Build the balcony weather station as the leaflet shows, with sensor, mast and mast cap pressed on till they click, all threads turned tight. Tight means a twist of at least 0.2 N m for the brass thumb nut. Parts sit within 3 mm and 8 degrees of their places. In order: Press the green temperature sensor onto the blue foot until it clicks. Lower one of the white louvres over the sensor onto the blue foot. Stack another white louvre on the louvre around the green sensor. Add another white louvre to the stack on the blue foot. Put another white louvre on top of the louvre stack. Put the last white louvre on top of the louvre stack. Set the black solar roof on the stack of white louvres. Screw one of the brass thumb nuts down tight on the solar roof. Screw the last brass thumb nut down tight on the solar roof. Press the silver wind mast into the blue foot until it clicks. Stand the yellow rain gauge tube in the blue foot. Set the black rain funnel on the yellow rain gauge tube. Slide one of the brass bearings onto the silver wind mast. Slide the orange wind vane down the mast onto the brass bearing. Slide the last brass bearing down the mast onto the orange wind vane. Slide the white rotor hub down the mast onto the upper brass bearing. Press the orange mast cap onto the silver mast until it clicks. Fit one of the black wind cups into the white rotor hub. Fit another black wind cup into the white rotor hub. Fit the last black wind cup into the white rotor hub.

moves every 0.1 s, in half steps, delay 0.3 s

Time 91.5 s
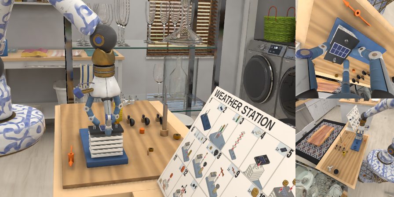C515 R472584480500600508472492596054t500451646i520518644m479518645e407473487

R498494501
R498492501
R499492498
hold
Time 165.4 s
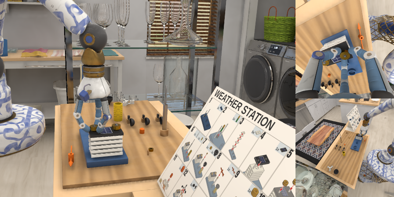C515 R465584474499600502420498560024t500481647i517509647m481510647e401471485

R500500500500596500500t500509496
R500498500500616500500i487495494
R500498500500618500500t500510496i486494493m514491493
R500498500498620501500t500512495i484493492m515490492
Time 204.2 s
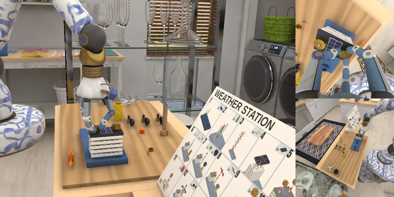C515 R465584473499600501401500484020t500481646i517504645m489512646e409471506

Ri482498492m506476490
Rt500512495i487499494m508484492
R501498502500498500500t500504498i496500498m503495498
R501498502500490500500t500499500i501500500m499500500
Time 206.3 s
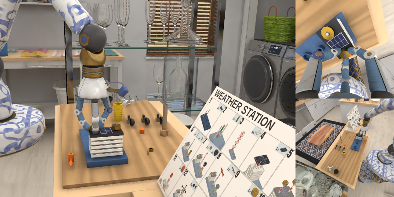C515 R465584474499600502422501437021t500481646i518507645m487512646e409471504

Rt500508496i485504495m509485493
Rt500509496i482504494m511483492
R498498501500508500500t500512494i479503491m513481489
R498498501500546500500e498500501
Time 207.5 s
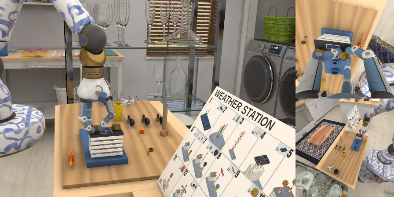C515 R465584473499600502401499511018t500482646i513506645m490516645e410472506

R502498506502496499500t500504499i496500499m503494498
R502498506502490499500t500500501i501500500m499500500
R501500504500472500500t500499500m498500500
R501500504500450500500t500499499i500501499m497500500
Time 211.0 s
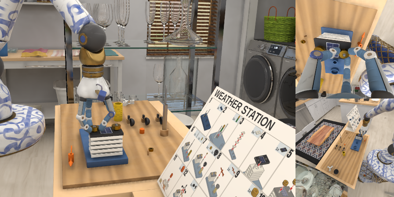C515 R465584474499600501401499511023t500478646i516509645m490515645e410472507

Rt500501500
Rm499500500
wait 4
R500474500
R502448503500494500500t500499500i501501500
R514438517500466500500t500497500i504502500m493501500
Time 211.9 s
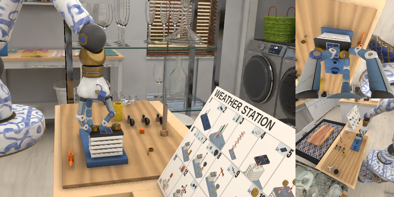C515 R465584474499600502401499512026t500477646i518510646m487515645e410472507

R532440532500434500500i505503501m492500501
R543448541500412500500t500497501m492499501
R546456546500402500500m495499501
R547464548500398500500
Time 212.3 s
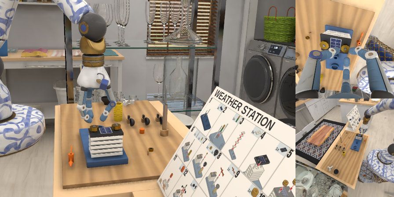C515 R466575475500600502400500501028t500476646i519511646m486515645e405470507

R547470548500398500500i501500500
R549472546500396500500
R547474548502398499500m499500500
R548476549502398499500
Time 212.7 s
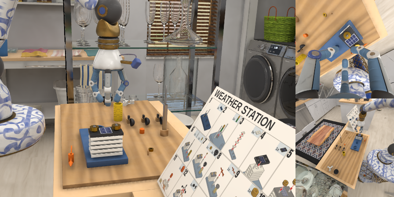C515 R476565485499600501423500436037t500473647i522513646m478514646e405470508

R549476546500398500500
R550478548500396500500
R548482549502398499500
R547482548502396499500e534518493
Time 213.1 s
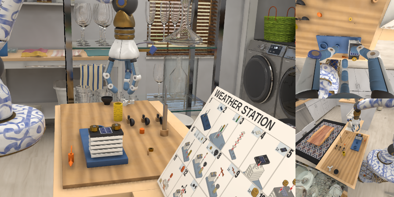C515 R486559495499600501490501400037t500473647i523513646m477514646e410472509

R547484548500398500500e537522494
R547486548500398500500
R548488549500398500500
R548490549500396500500
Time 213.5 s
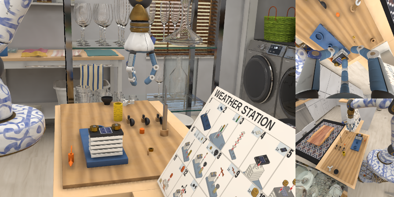C515 R497555506499600500563501423038t500473647i523513646m477514646e417476509

R547494548500398500500
R548498549500398500500
R547502548500402500500
R539516539500416500500
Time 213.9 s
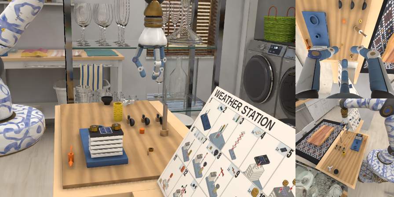C515 R507552516499600500599501489038t500473647i523513646m477514646e427482510

R529528528500436500500
R517526517502464499500
R505520507
R500510500
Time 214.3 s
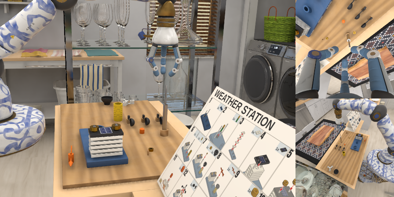C515 R517553526499600500582501557038t500473647i523513646m477514646e437492512

R499506498
hold
hold
hold
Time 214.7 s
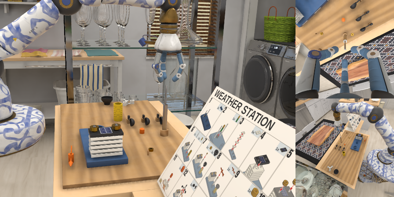C515 R519558528499600500572500569038t500473647i523513646m477514646e439495512

hold
R501520502t500502500i499500500m501499500
R501540502t500506498i494497498m506496498
R501550502501498502500t500502500i498499500m501499500
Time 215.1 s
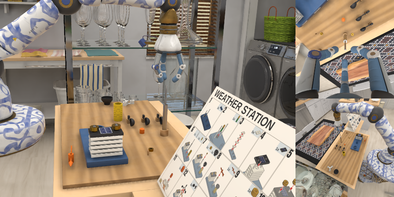C515 R519558528500600500573500569038t500473647i523513646m477514646e439495512

R502554499t500503499i496498499m503498499
R502558499t500509496i489494495m511494495
R500558500t500501500i499499500m501500500
R500556500t500506498i493496497m508496497
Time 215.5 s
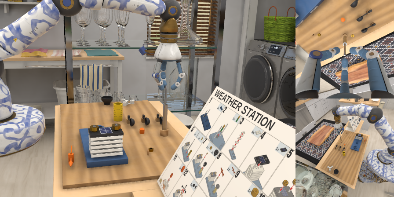C515 R519567529499600501572500569031t500477646i520512646m480512646e440496512

R500552500t500495502i506503503m495503503
R500540500t500496502
R500526500
R500510500
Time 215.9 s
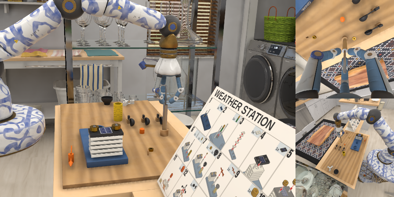C515 R519579529499600501572500569018t500482644i514508644m486508644e442498512

hold
hold
Rt500503500i498499500m501499500
Rt500505500i497498500m503498500
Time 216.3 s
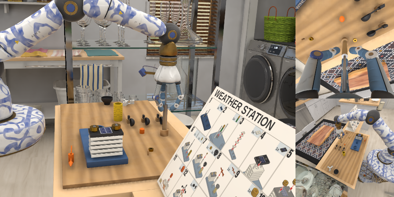C515 R519584529499600501572500569029t500477647i519511646m481511646e443500512

Rt500505500i496498500
Rt500505500i496498500m503498500
Rt500505500i496498500m503498500
Rt500505500i496498500m503498500
Rt500505500i496498500m504498500
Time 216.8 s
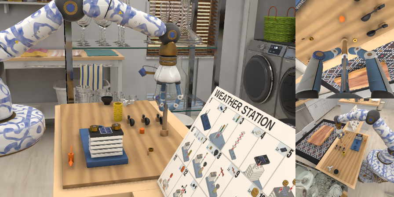C515 R519584529499600501572500569022t500482647i517509646m483510646e443499512

Rt500500499i501500500
Rt500499500i501500500m504498501
Rt500505498i494496497m504498498
Rt500513494i485491492m512493492
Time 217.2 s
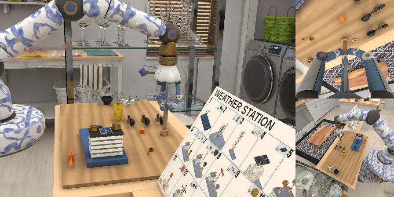C515 R519584529499600501572500569014t500487647i513508647m486508646e443499512

Rt500516492i481489489m516491489
Rt500514493
Ri483490490
hold
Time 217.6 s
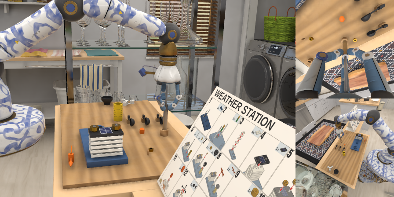C515 R519584529499600501572500569011t500488646i513508646m489507646e443499512

hold
R500484500
R500466500
R497454499
R489450495t500514493i482489489m516491490
R461448478t500516492i479488487m518489488
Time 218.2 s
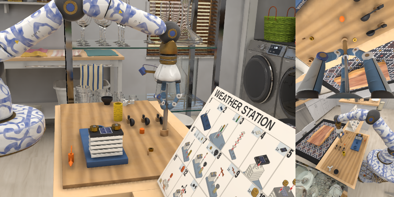C515 R519582529499600501572500569010t500489646i513508646m489507646e442499512

R427448461t500518490i477487485m520488486
R399454446502500499500t500518489i476486483m521488485
R386462437
R380474435501500502500
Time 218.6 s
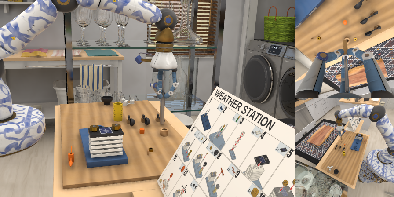C515 R514572526499600501572500569010t500489646i512508646m489507646e437493510

R376484433501500502500
R377494434
R384504437
R411522452
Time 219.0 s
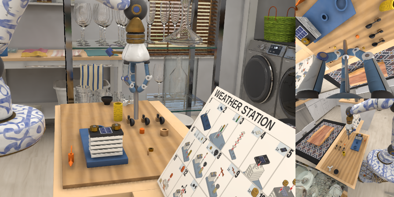C515 R490564513501600502572498569010t500489646i512508646m489507646e415475504

R441534468501500502500
R471530483
R491520494
R499514498
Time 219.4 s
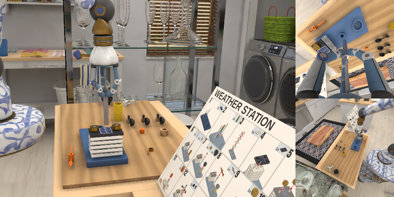C515 R468567501502600503572497569010t500489646i512508646m489507646e395466503

hold
R500502500
hold
hold
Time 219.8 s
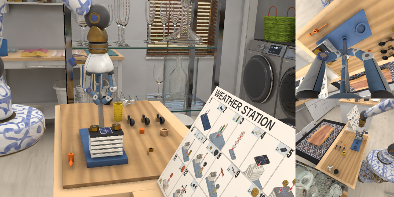C515 R466571499501600503572497569010t500489646i512508646m489507646e395466503

hold
R502506499501500504500
R502514499502500506500
R502518499
R500514500m521489486
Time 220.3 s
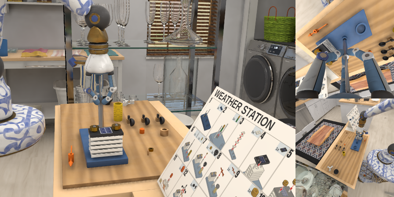C515 R466572500501600503572497569010t500489646i512508646m489507646e395466503

R500508500
R500504500
R500502500
hold
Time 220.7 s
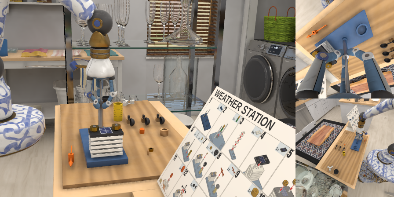C515 R466575499498600504572499569010t500489646i512508646m489507646e398467502

hold
hold
R500510500t499520488i473484480m524487484
R500520500t499522486i471483477m526486481
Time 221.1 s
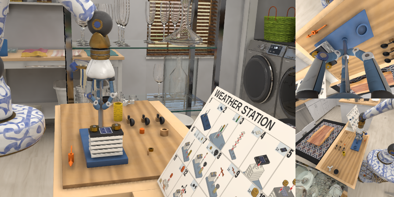C515 R466575499498600504572499569010t500490646i512508646m489507646e399467502

R500522500t499522486i470483477
R499516498t499522486
R499514498t499522486
R500518500t499522486i471482477
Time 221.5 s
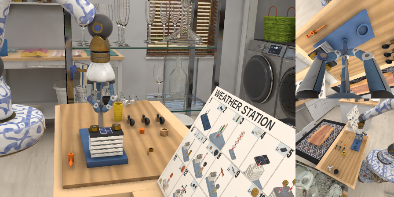C515 R466578500498600504572499569009t500490646i512508646m489507646e400468502

Ri472482478m526484479
hold
hold
R500504500
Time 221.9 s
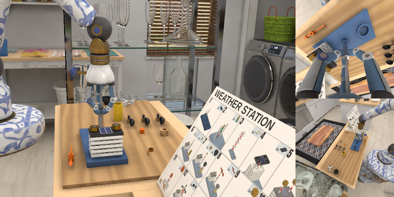C515 R466579499499600504572498569009t500490645i512508646m489507645e401468501

R500496500
R500494500
R502492499
R502492499
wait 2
R502494499
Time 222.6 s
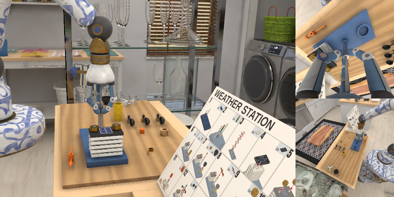C515 R466579499498600504572499569009t500490646i512508646m489507645e400468501

R502498499t500517490i478486485m520488486
Rt500506497i492495496m507496496
Rt500499500i500501500m499500500
Rt500499500i501501500m499501500
Rt500499500i501501500m499501500
R500500500t500498499i501501499m498501499
Rt500493499i504502499m495503500
Rt500490500i507503500m494503501
Rt500493500i505502500
Rt500496501i502501501m497501501
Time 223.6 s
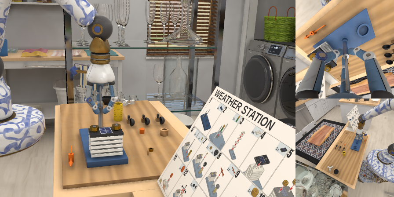C515 R466579499498600504572499569015t500486646i515510647m487508645e400468501

hold
Rm498501500
hold
hold
R500472500
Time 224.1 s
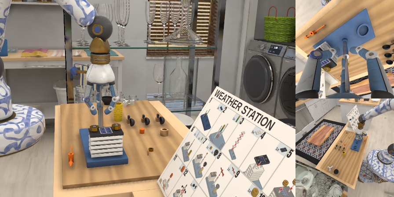C515 R466579499498600504572499569030t500477647i520512647m481511646e400468501

R500442500
R497418499
R498408501
R499414503
R502430511501498502500t500497500i503501500m498501501
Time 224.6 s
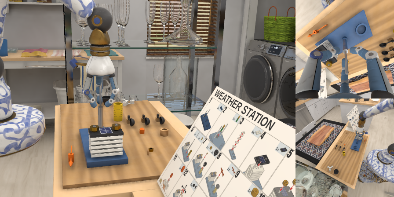C515 R466571499499600504572498569031t500477647i520512647m480512646e397467502

R507458542501496502500t500492500i507504500m493504501
R511488575498494501500t500489500i510505500m490506500
R514516605498490501500
R516534622500488500500
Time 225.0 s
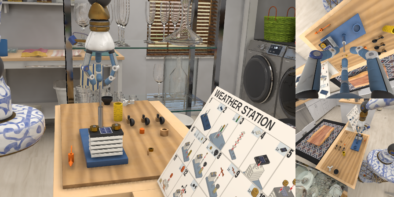C515 R466554501499600504572498570033t500475647i521512647m479512647e390465504

R517546627499488498500
R516554625499488498500
R516560625502488499500
R517564620502490499500
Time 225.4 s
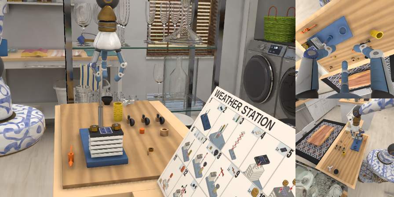C515 R469558524498600502566500575053t500465647i530517647m470517646e394466507

R515570613501490497500e570534532
R513574603501490497500
R509568576502492499500
R505560550
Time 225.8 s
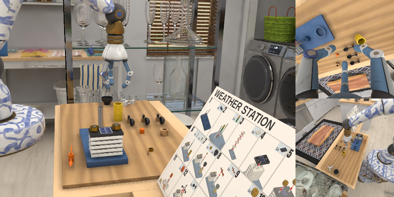C515 R472571551498600500560501580054t500465647i530517647m470518646e407471513

R503542522
R502524506
R500512500
R500506500
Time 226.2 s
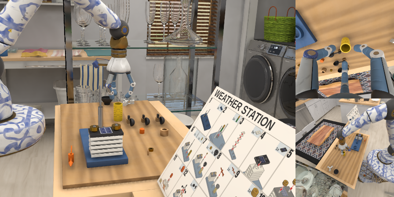C515 R473585565497600500556501583054t500465647i530517647m470518646e420479521

hold
hold
hold
R501520497501498497500t500501500i499499499m501499500
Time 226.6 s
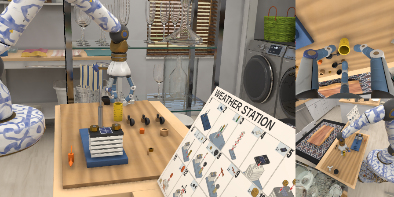C515 R473588566498600501556501583054t500465647i530517647m470518646e422480521

R499540496t500504499i494497498m505497499
R501538497t500502500i497499500m501499500
R502526499t500502500i497499500m502499500
R500514500t500507498i492496498m508495498
Rt500501500i499499500m501499500
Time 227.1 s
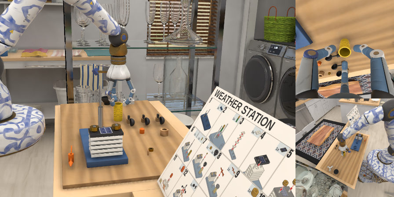C515 R473592565499600501556500583051t500466647i529516646m471517646e423481522

Ri502501501
Rt500500501i501500501m500500501
Rt500504501i497498501m503499501
hold
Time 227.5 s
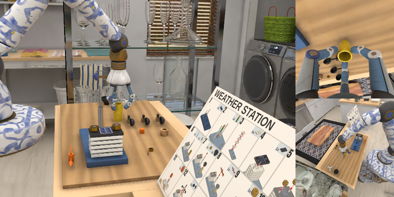C515 R474596565499600501556500583039t500472645i523513645m476514645e425482523

Rt500505500i496498500m504498500
Rt500506500i495497500m504497500
Rt500503500i499499500m504497500
Rt500500499m504497500
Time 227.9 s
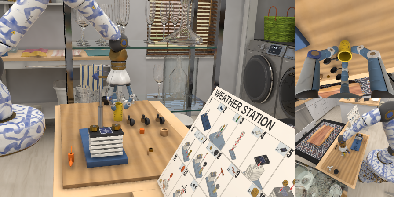C515 R474596565499600501556500583038t500473647i523513647m477514647e424482523

Rt500506498i493495497m505497498
Rt500511496i486492494m510494495
Rt500512496i486492494m510494495
Rm511494495
